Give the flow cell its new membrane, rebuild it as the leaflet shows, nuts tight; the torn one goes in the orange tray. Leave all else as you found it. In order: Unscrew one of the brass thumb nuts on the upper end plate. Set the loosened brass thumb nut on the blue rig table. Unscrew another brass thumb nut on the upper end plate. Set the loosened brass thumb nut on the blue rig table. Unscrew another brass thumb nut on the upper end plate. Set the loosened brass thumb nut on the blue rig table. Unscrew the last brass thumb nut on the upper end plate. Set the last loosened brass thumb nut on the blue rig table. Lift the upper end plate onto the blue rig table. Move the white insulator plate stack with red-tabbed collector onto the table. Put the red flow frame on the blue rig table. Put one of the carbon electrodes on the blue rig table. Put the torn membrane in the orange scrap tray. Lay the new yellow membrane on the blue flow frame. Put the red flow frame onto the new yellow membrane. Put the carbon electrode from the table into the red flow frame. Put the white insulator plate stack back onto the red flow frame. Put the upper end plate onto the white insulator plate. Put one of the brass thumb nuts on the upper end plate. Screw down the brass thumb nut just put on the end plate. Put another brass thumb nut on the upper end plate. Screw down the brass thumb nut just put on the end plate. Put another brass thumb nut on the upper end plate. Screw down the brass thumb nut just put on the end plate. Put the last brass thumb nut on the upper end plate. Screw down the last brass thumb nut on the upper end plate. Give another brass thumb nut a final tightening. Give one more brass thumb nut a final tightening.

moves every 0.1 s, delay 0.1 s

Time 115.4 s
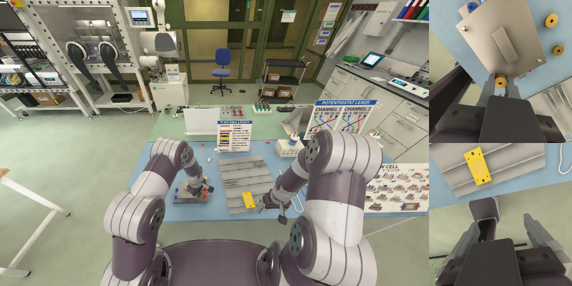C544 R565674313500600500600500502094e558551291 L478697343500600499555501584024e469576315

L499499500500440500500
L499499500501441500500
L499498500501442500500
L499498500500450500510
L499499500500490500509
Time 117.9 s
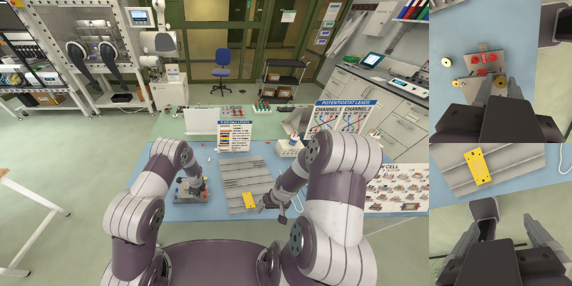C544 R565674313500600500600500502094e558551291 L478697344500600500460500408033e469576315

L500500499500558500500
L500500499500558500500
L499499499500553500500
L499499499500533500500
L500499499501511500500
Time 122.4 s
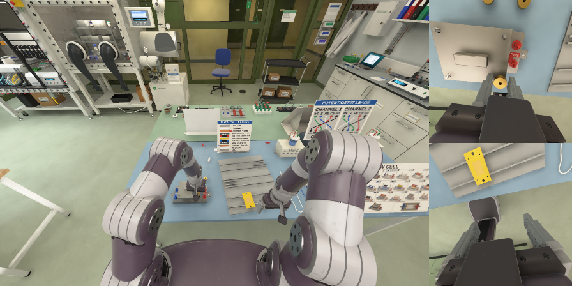C544 R565674313500600500600500502094e558551291 L477697344500600500598500481032e469576315

L500499499500558500500
L499499499500559500500
L499499499500558500500
L500499499501558500500
L500500499501558501500
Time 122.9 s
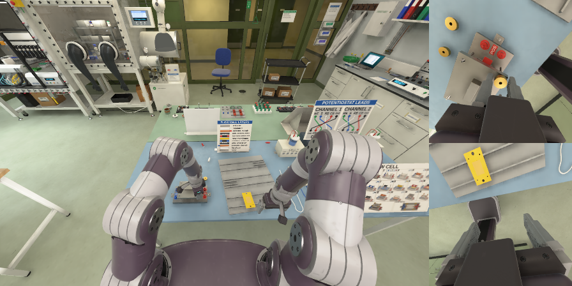C544 R565674313500600500600500502094e558551291 L478697344500600500525500403032e469576315

L499500499500558501500
L499499499500557500500
L500499499500557500500
L500499499500558500500
L499499499501558500500
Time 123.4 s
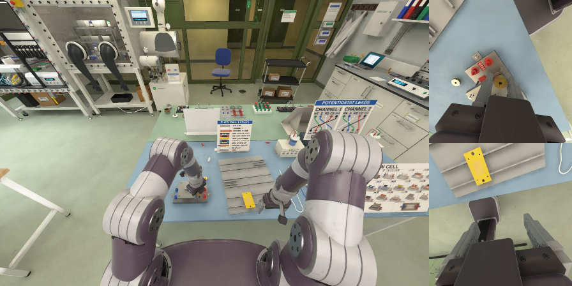C544 R565674313500600500600500502094e558551291 L478697343500600500424500435032e469576315

L499499499501553500500
L500499499500533500500
hold
hold
hold
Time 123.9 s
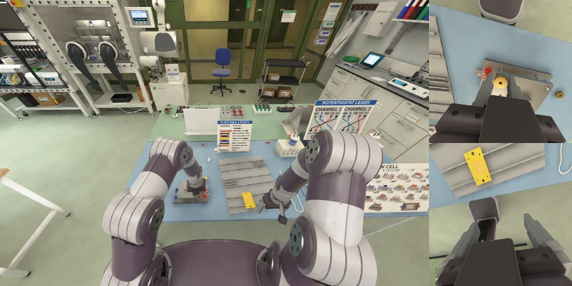C544 R565674313500600500600500502094e558551291 L478697344500600500400500493032e469576315

L499499499500475500488
L499499499500450500500
L499500499500442500500
L500500499500441500500
L500500500500442500500
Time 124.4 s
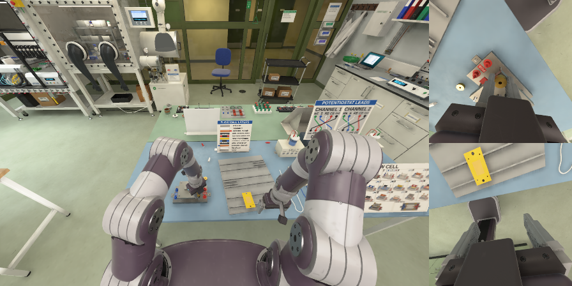C544 R565674313500600500600500502094e558551291 L478697344500600500430500429025e469576315

L500500500500442500495
L500500500500442500500
L500500500500442499500
L500500500501442499500
L500500500500442500500
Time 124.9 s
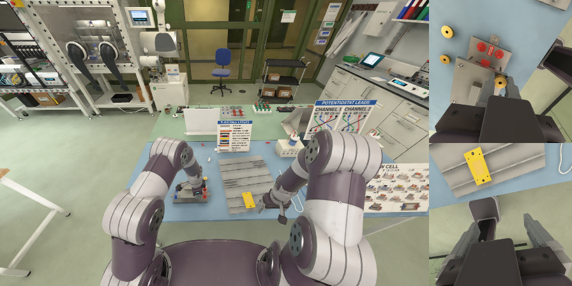C544 R565674313500600500600500502094e558551291 L478697344500600500533500406025e469576315

L500500500500442500500
L500500500501441499500
L500500500501442499500
L500500500500443499500
L499499500500442499500
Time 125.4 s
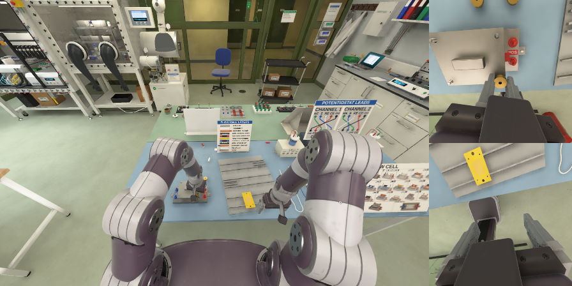C544 R565674313500600500600500502094e558551291 L478697344500600500599500488025e469576315

L499499500500441500500
L499500500500442500500
L499500500501442499500
L499500500501442499500
L499499500500442500500
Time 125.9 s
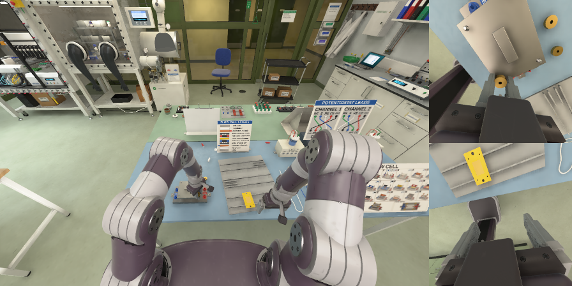C544 R565674313500600500600500502094e558551291 L478697344500600499553500585025e469576315

L499499500500442500500
L499499500501442500500
L499499500501442500500
L499499500501451500510
L499500500501492500508
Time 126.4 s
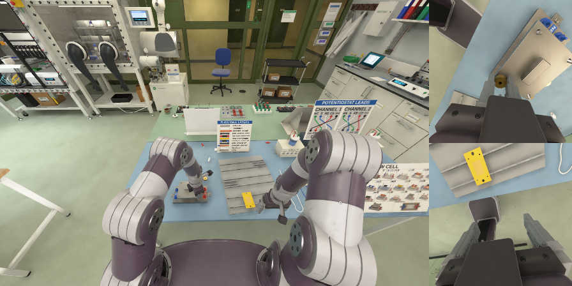C544 R565674313500600500600500502094e558551291 L478696344500600499449500586025e469576315

L499500499500535500500
L499499498500555500500
L500499499500558500500
L500499499500559500500
L500499499500558500500
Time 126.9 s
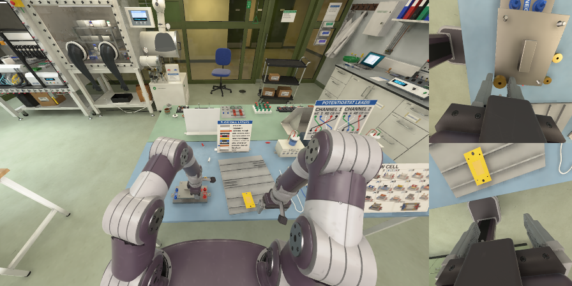C544 R565674313500600500600500502094e558551291 L478697344500600499519500598033e469576315

L499499499500557500500
L499499499500558500500
L499499499500558500500
L500500499501558500500
L500500499501558500500
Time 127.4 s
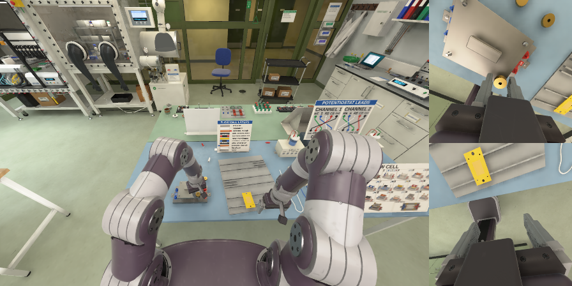C544 R565674313500600500600500502094e558551291 L478696344500600500597500525033e469576315

L499499499500558501500
L499499499500559501500
L500499499500559500500
L500499499500558500500
L499499499500558501500
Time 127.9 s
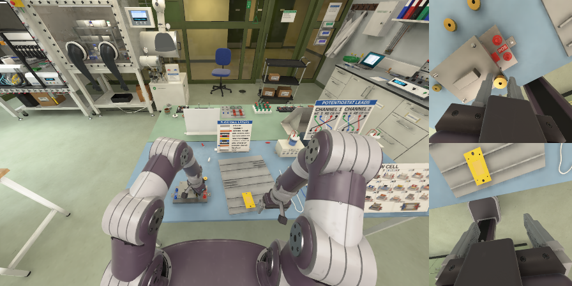C544 R565674313500600500600500502094e558551291 L478697343500600500565500424033e469576314

L499499499501558501500
L500499500500558500500
L500500499500558500500
L499500499500558500500
L499499499500558500500
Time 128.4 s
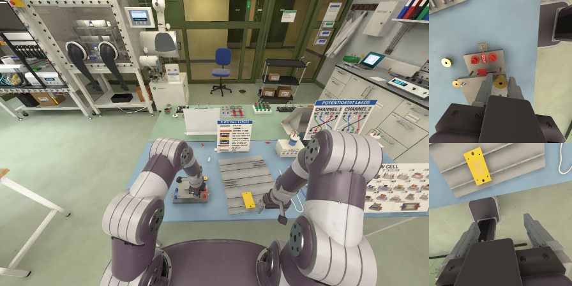C544 R565674313500600500600500502094e558551291 L478697343500600500459500409033e469576315

L499499499501558500500
L500499499501558500500
L500499499500553500500
L500499499500533500500
L499499499501511500500
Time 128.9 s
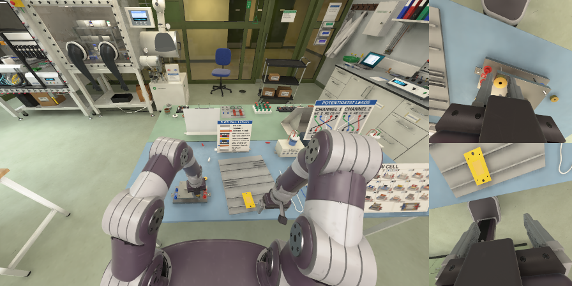C544 R565674313500600500600500502094e558551291 L478697344500600500401500488033e469576315

hold
hold
L500500499500475500488
L500500500499450500500
L499499500500442499500
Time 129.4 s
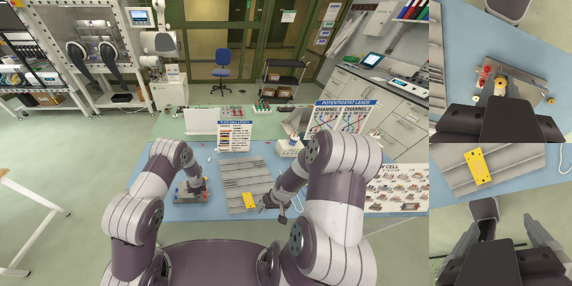C544 R565674313500600500600500502094e558551291 L478697344500600500406500467025e469576314

L499499500500441500500
L500499500500442500495
L500499500500442500500
L500499500500442499500
L500499500501442499500
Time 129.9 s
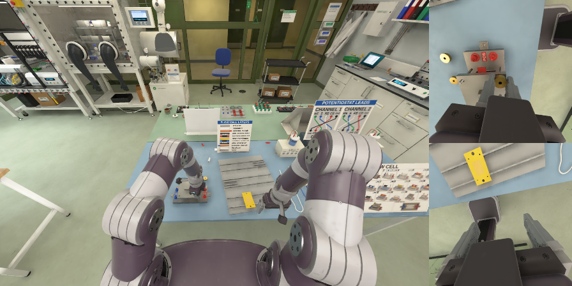C544 R565674313500600500600500502094e558551291 L478697344500600499489499401025e469576315

L500499500501442500500
L500499500500441500500
L500499500500443499500
L500499500501442499500
L500499500501442500500
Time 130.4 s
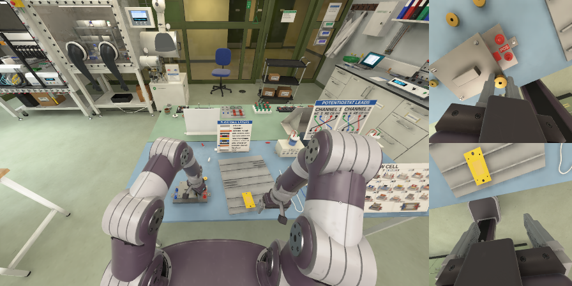C544 R565674313500600500600500502094e558551291 L477696343500600500584500446025e469576315

L500499500500442500500
L499499500500442499500
L499499500501441499500
L499499500501442500500
L499499500500441500500
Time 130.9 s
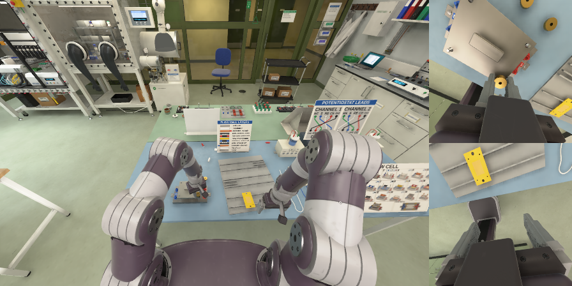C544 R565674313500600500600500502094e558551291 L477696343500600500585500553024e469576315

L499499500500441499500
L499499500501442500500
L499499500501443500500
L499499500501442500500
L499499500500441500500
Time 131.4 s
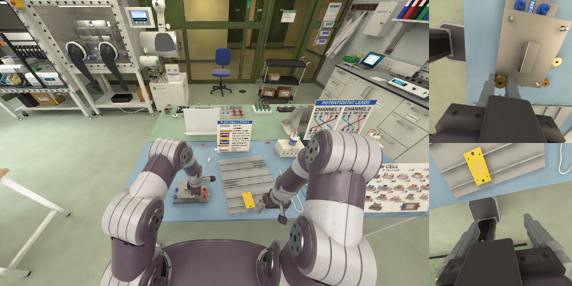C544 R565674313500600500600500502094e558551291 L477696344500600499489501599024e469576315

L499499500501450500510
L499499500501491500508
L499499500500535500500
L499500498500555500500
L500500498500559500500
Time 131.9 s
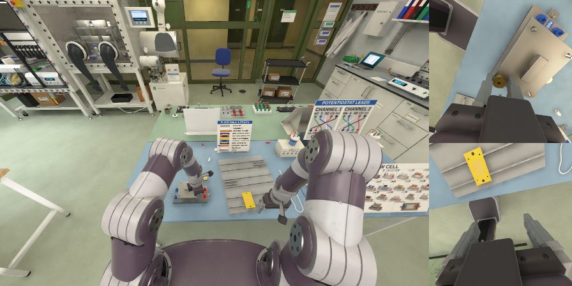C544 R565674313500600500600500502094e558551291 L477696344500600500474500597032e469576314

L500499499500558500500
L500499499500558500500
L499499499500558500500
L499499499500558500500
L499499499500558500500
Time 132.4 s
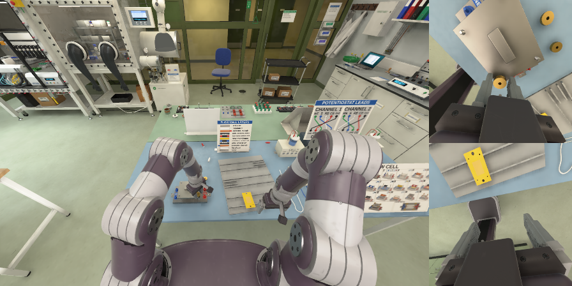C544 R565674313500600500600500502094e558551291 L477696344500600500576500565032e469576314

L500500499500559500500
L500500499500558500500
L500499499501558501500
L499499499501558501500
L499499499500558500500
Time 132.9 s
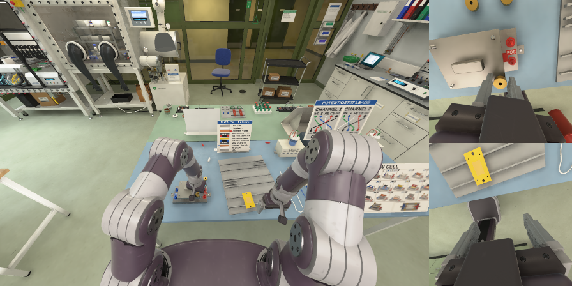C544 R565674313500600500600500502094e558551290 L478696344500600500591500459032e469576314

L499499499500557500500
L500499499500558501500
L500499499500559501500
L499500499500559500500
L499500499500558500500
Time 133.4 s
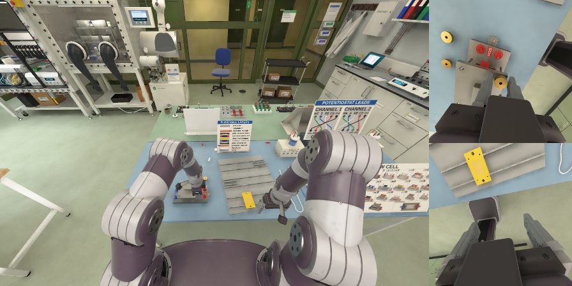C544 R565674313500600500600500502094e558551291 L478696344500600500504500400032e469576314

L500499499501558500500
L500499499501558500500
L499499499500558501500
L499499499500558501500
L500499499500554500500
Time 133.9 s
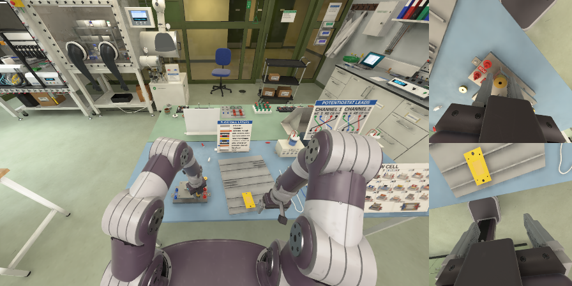C544 R565674313500600500600500502094e558551291 L477696344500600500412500453032e469576314

L500499499500533500500
L499499499500511500500
hold
hold
L500499500501474499488
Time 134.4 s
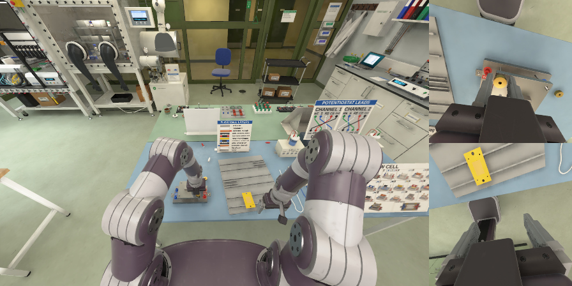C544 R565674313500600500600500502094e558551291 L477696343500600500400500493032e469576314

L500499500501449499500
L499500499500442500500
L500500499500442500500
L500500499500442499500
L500500499500442499495
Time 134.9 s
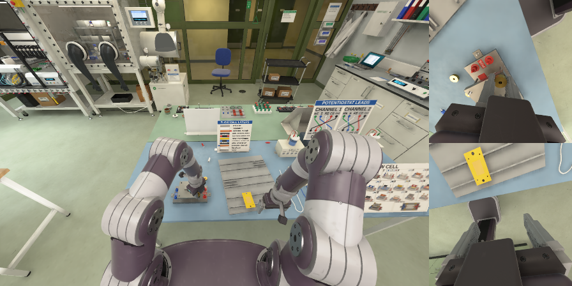C544 R565674313500600500600500502094e558551291 L477696344500600500447500415025e469576314

L500500499500442499500
L500500500500441499500
L501500500500441500500
L500500500500442500500
L500500500500442499500
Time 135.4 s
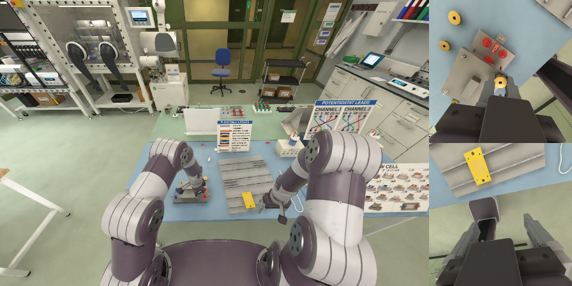C544 R565674313500600500600500502094e558551291 L477696344499600500553500415025e469576315

L500500501501441499500
L500500501501442499500
L500500501501442499500
L500500501500442499500
L499500501500442499500
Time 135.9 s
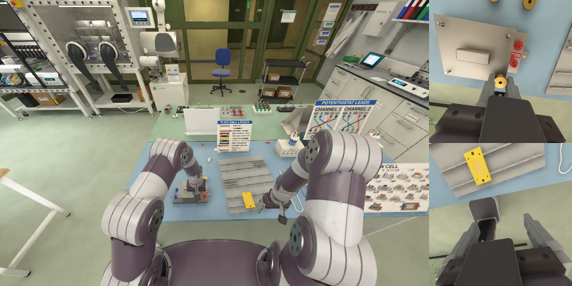C544 R565674313500600500600500502094e558551291 L477696344499600499599501511025e469576315

L499500501501442500500
L499500501501442500500
L499500501501441499500
L499500501501442499500
L498500500501442500500
